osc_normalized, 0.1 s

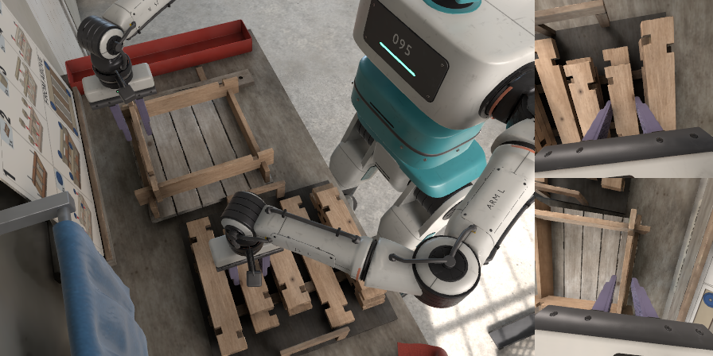R 605 -266 951, 0 -1 -100, 99 -15 0, 34. L 528 116 844, 0 0 -100, 98 -18 0, 49. Base. Camera 658 411 1709, -27 -47 -84, -87 49 1

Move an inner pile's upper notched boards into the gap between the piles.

[0.000, 0.000, 0.003, 0.000, 0.000, 0.000, 0.46, -0.002, -0.001, -0.018, 0.001, 0.005, 0.000, 0.00, 0.000, 0.000, 0.000]
